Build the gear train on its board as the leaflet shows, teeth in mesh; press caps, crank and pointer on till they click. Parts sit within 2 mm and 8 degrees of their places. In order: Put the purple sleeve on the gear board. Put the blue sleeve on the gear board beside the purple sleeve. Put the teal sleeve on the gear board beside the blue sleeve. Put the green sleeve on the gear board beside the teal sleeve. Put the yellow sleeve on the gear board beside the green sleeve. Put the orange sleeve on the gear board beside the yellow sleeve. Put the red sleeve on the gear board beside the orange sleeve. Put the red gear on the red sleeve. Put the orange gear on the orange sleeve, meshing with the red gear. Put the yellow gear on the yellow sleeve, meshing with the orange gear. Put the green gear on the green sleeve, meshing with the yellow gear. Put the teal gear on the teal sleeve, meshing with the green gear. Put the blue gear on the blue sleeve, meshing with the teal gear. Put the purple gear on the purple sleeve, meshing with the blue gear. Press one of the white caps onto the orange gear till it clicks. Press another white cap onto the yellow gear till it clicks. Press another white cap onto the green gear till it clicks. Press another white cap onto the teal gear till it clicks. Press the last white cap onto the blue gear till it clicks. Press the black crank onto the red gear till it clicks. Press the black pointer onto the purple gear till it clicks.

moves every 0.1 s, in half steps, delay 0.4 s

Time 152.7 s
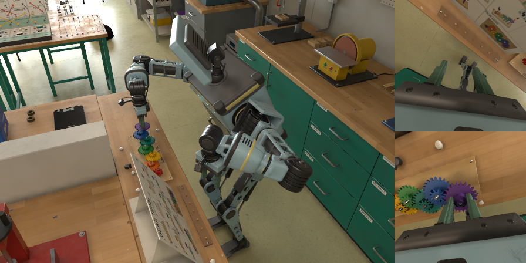C538 R428758594501600500470500595040e423712671 L508737480499600498429500570044e577705455

R498444578e526476570 L430514588488476508500e370444522
R500462592e536486584 L426514584488476508500e366446536
R500476598e542498590 L420518576488476508500
R498486600e548508590 L414522568488476508500
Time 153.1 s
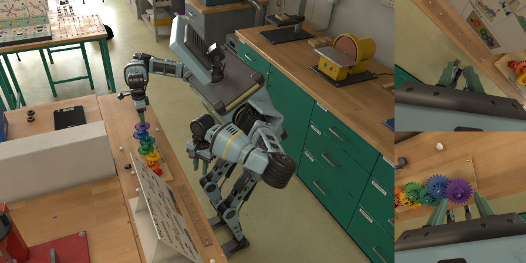C538 R427746598500600500470500595060e425706675 L497740498494599490419501559031e555696455

R498492598 L408524554488476508500
R498496600 L402526542486476506500
R498496596 L396528524486476506500
R498496590500500502500 L392530508486478506500
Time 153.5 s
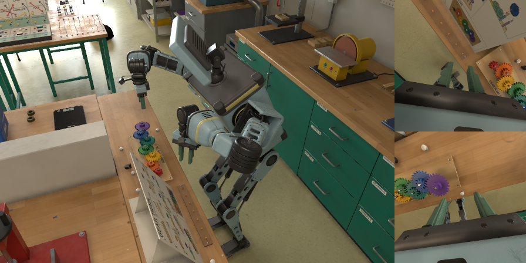C538 R427738618501600500470500595060e433705694 L481744515491597479410501543031e526686465

R500496574 L394534484488482504500
R500498556 L398536466492488504500e454524536
R500498530 L406542450496494502500e470528520
L416548440e478534510
